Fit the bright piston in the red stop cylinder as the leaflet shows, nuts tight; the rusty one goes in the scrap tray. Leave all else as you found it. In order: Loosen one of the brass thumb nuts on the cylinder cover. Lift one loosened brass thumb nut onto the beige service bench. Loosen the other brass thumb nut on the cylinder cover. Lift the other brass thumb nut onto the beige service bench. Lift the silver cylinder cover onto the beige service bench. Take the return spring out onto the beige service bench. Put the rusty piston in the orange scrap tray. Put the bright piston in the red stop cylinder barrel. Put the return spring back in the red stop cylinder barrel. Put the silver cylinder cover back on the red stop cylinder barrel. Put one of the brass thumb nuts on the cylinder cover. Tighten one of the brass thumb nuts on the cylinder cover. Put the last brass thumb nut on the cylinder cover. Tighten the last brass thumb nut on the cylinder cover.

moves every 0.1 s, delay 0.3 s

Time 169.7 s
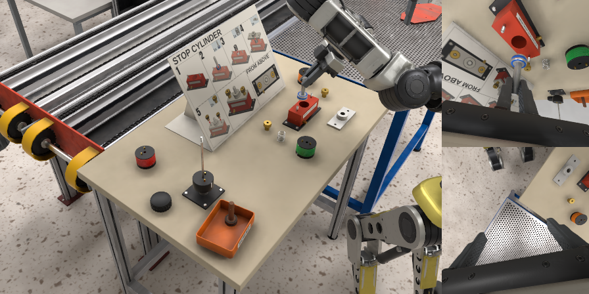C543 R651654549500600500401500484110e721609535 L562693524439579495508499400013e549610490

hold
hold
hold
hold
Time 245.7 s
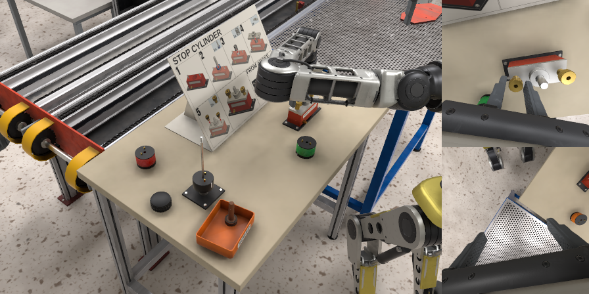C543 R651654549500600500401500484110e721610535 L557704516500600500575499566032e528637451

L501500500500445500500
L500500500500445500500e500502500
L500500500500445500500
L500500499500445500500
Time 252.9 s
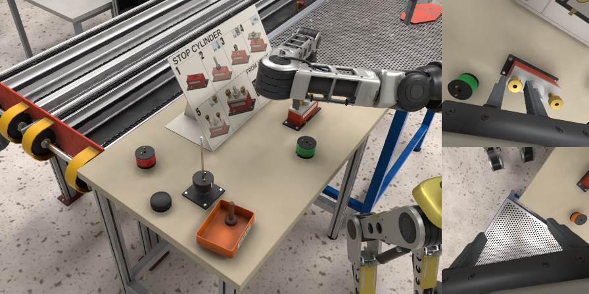C543 R651654549500600500401500484110e721610535 L558705516501600500522500598033e528636452

L500500500499445500500e500500502
L500500500499445500500
L500500500500445500500
L500500500500445500500
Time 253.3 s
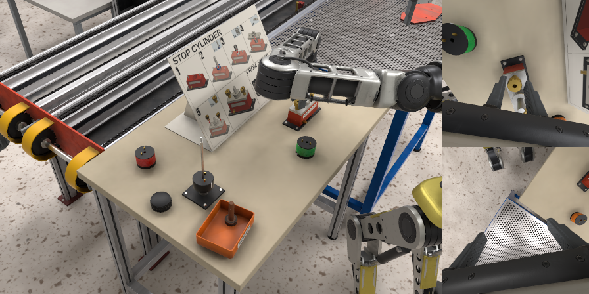C543 R651654549500600500401500484110e721610535 L558705516500600500442500581033e528636452

L500500500500445500500
L500500500500445500500
L500500500500446500500e499503498
L500500500500446500500
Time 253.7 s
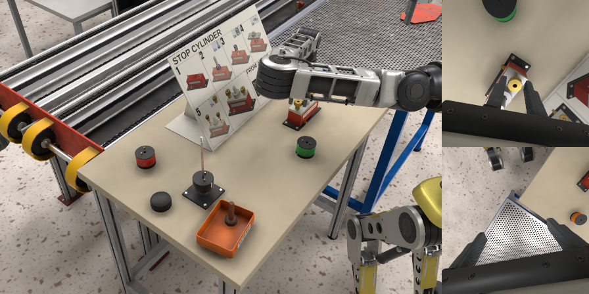C543 R651654549500600500401500484110e721610535 L558705516500600500400500501033e528636452

L500500500500445500500
L500500500500445500500
L500500500500445500500
L500500500500445500500
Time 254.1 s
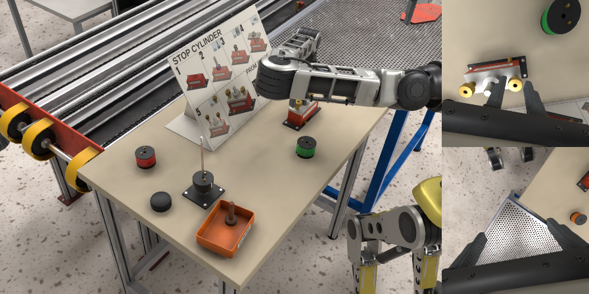C543 R651654549500600500401500484110e721610535 L557705516500600500432500426033e528636452

L500500500500445500500e500502500
L500500500500445500500
L500500500500445500500
L500500500500458500500
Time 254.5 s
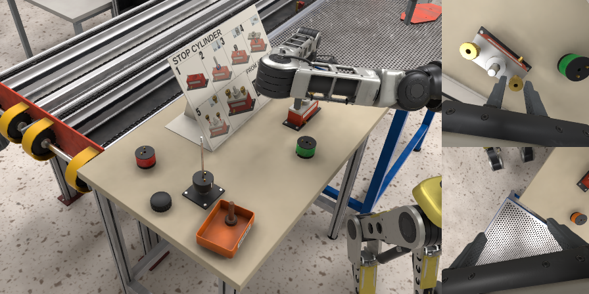C543 R651654549500600500401500484110e721610535 L558705516500600500499500400033e528636452

L500500500500480500500
hold
hold
L500500500500500500468
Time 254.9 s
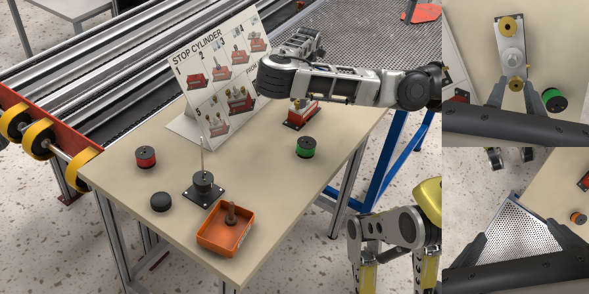C543 R651654549500600500401500484110e721610535 L557705516501600500556500417033e528636452

hold
hold
hold
L500500501500513501500
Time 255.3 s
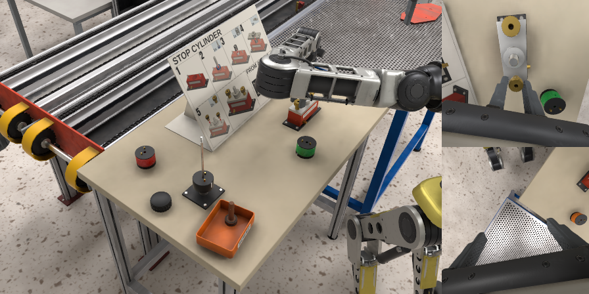C543 R651654549500600500401500484110e721610535 L558705516501600500556499417024e528636452

L500500501500535500500
L500500501501550500500
L500500501501555500500e499505497
L500500501500556500500
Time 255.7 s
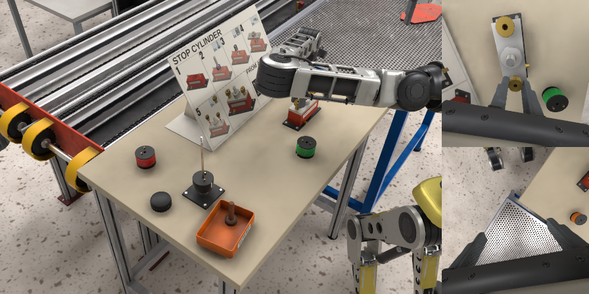C543 R651654549500600500401500484110e721610535 L558705516500600499534499406024e529635452

L500500501500555500500
L500500501500555500500
L500500500500555499500
L500500500500555499500
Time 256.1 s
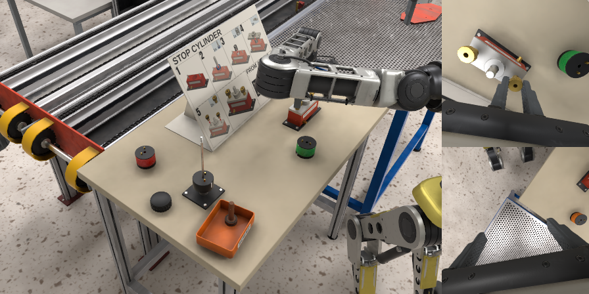C543 R651654549500600500401500484110e721610535 L558705516500600500453500412024e528636452

L500500500500555500500e500502500
L500500500500555500500
L500500500500555500500
L499500500500555500500
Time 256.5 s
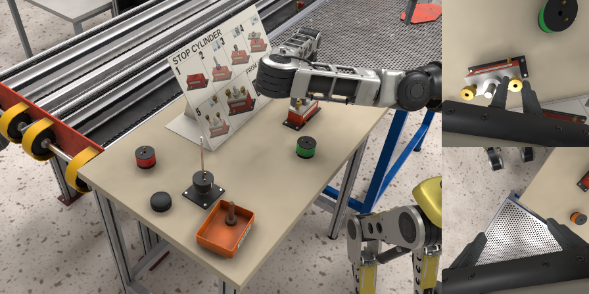C543 R651654549500600500401500484110e721610535 L558705516500600500403500476024e528636452

L499500500500555500500
L499500500500555500500e500503500
L499500500500555500500
L499500500500555500500
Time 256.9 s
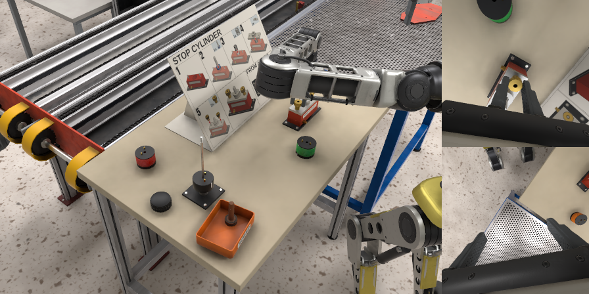C543 R651654549500600500401500484110e721610535 L558705516500600500424500565024e528636452

L499500500500555500500
L499500500500555500500
L499500501500554500500
L499500501499554500500e499501500
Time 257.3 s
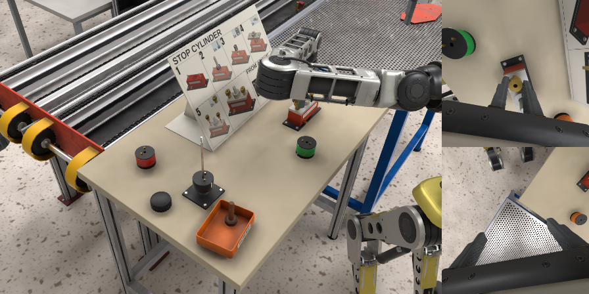C543 R651654549500600500401500484110e721610535 L558705516500600500487500599024e528636452

L499500501500555500500
L499500501500555500500
L499500501500555500500
L499500501500555500500
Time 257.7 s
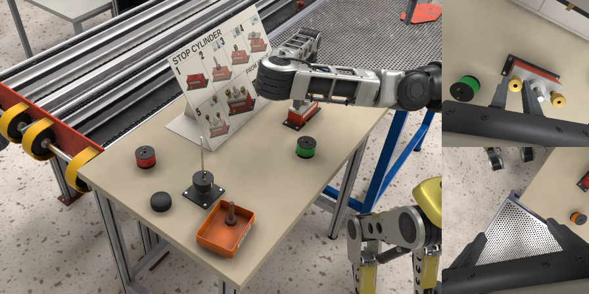C543 R651654549500600500401500484110e721610535 L558705516501600500564500577024e528637452

L499500501500555500500
L499500501500542500500
L499500501500520500500
hold
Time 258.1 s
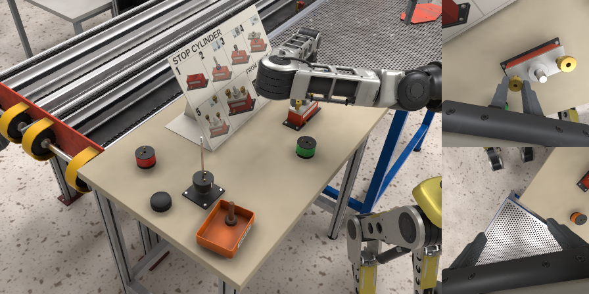C543 R651654549500600500401500484110e721610535 L558705516500600500600500503024e528636452

hold
L499500501500500500510
L499500501500500500508
hold
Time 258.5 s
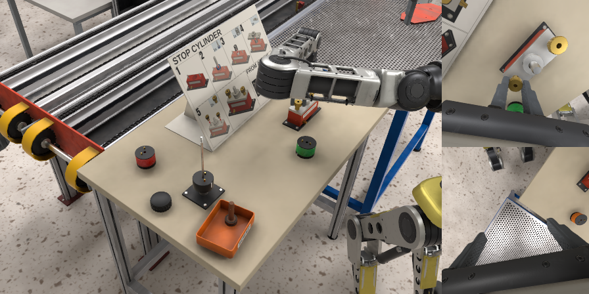C543 R651654549500600500401500484110e721610535 L558705516500600500599500485024e528636452

hold
L501500500500496500500
L501500500500477500500
L500500500500456500500
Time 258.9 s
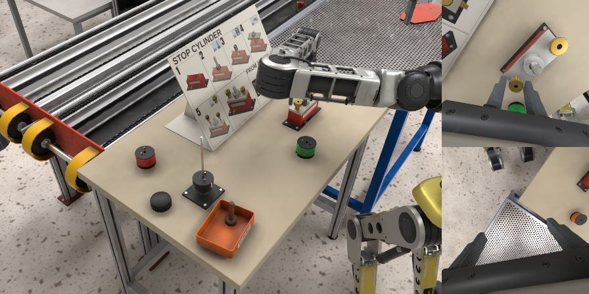C543 R651654549500600500401500484110e721610535 L557705516500600500599500486032e528636452

L500500500500447500500e499505498
L500500500500445500500
L500500499500445500500
L500499500500445501500
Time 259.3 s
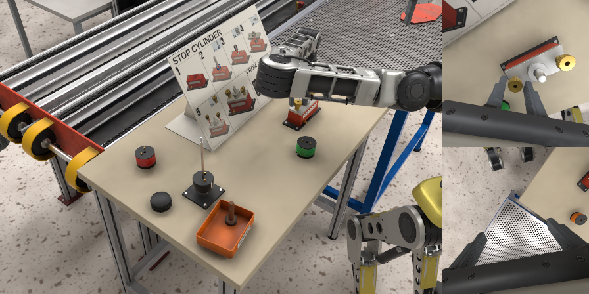C543 R651654549500600500401500484110e721610535 L558705516500600500592500539032e528637452

L500500500500445500500
L500500500500445500500
L500500500500445500500
L500500500500445500500
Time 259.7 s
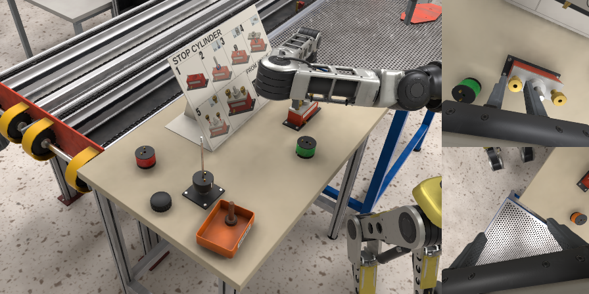C543 R651654549500600500401500484110e721610535 L558705516500600500522500598032e528637452

L500500500500445500500
L500500500500445500500e500503501
L500500500500445500500
L500500500500445500500
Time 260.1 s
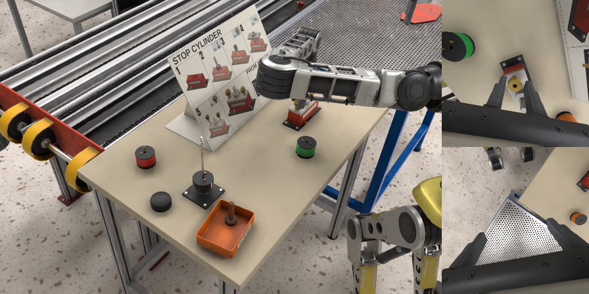C543 R651654549500600500401500484110e721610535 L558705516500600500442500582032e528636452

L500500500500445500500
L500500500500445500500
L500500500500445500500
L500500500500445500500
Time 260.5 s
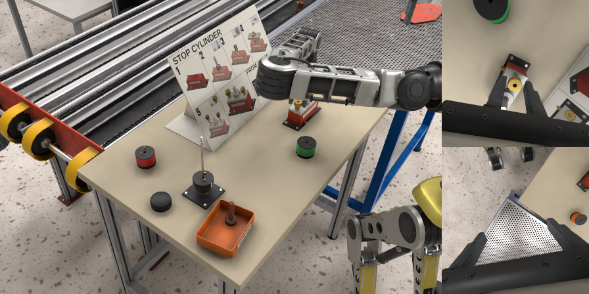C543 R651654549500600500401500484110e721610535 L558705516500600500401500511032e528636452

L500500500500445500500
L500500500500445500500e499503498
L500500500500445500500
L500500500500445500500
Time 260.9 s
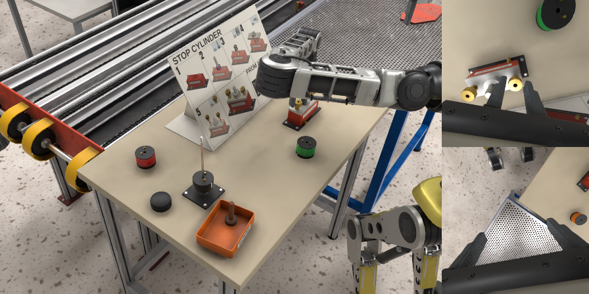C543 R651654549500600500401500484110e721610535 L558705516500600500419500442032e528635452

L500500500500446500500
L500500500500446500500
L500500500500445500500
L500500500500449500500
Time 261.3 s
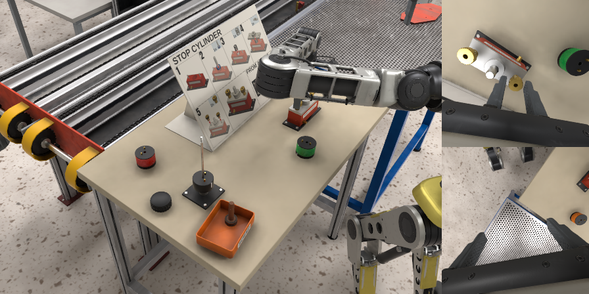C543 R651654549500600500401500484110e721610535 L558705516500600500499500400032e528636452

L500500500500468500500e500503500
hold
hold
L500500500500500500468
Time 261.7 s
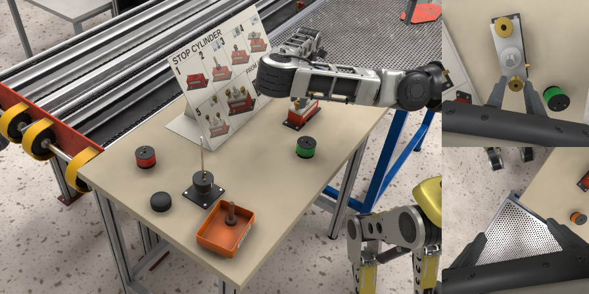C543 R651654549500600500401500484110e721610535 L558705516501600500554500416032e528636452

hold
hold
hold
L500500501501504501500
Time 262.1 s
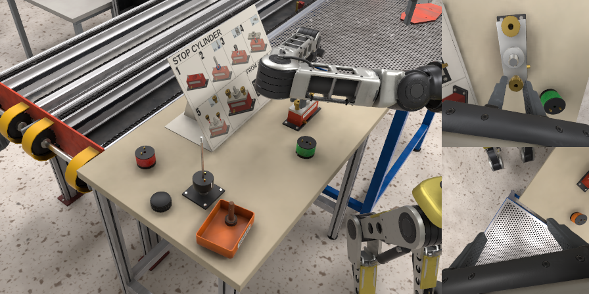C543 R651654549500600500401500484110e721610535 L558705516501600499556499417024e528636452

L500500501501523500500
L500500501500544500500
L500500501500553500500
L500500501500555500500
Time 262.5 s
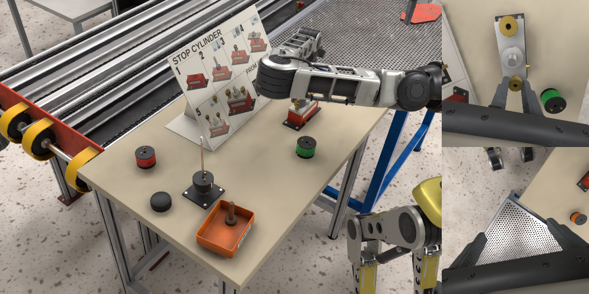C543 R651654549500600500401500484110e721610535 L558705516500600500543500410024e528636452

L500500501500556500500
L500500500500556500500
L500500500500555500500e499505498
L500500500500555500500
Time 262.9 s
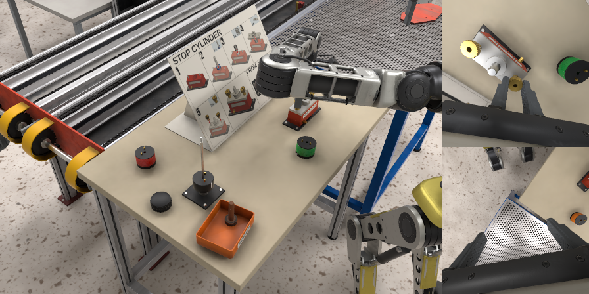C543 R651654549500600500401500484110e721610535 L558705516500600500453500412024e529635452

L500500500500555500500
L500500500500555500500
L500500500500555500500
L499500500499555500500
